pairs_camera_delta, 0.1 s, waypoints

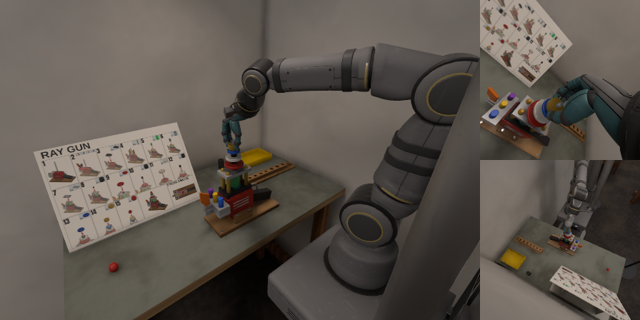R -20 -45 639, 2 89 45, -53 -37 76, 24, tips 13 20 104, 20 55 105, 5 57 106. Base. Camera 507, -3 -89 -45

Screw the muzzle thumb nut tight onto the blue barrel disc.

position x=+1 y=+0 z=-1 rotation rx=+0.6 ry=+21.8 rz=+10.6 grip=-15 thumb thumb_x=+2 thumb_y=+25 thumb_z=-9 index index_x=-2 index_y=-14 index_z=-5 middle middle_x=+0 middle_y=-16 middle_z=-7 | base forward=+0 left=+0 turn_left=+0.0
